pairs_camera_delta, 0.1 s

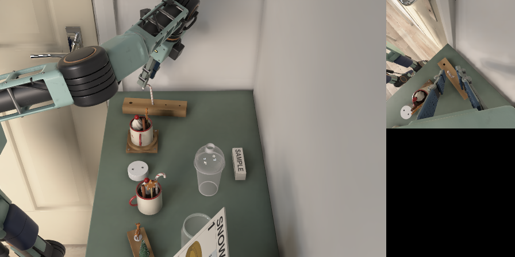R -125 -146 1392, -35 51 78, 48 -62 62, 32. Camera 1842, 1 -72 -69

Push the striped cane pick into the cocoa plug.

position x=-3 y=+9 z=+10
